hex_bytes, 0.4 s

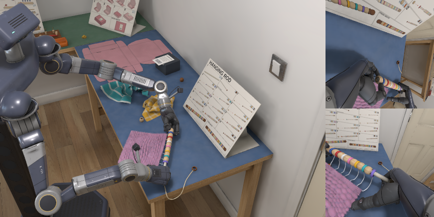R -27 1168 978, 8 87 48, 100 -9 0, 36, tips 60 -13 115, 21 42 64, 5 33 87, -9 37 59, -15 24 69. L 11 1102 1178, -15 9 -98, -54 -84 0, 9, tips 18 -30 106, 18 -63 108, 6 -44 64, -10 -42 57, -21 -41 52. Base. Camera 1953, -1 63 78, 100 2 0

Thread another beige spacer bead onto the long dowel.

800800800800800800A118008008008008008008008008008008008008008008007FF8018CC800800800FFF80080080080A8157FF800800800800800800800800800800800800
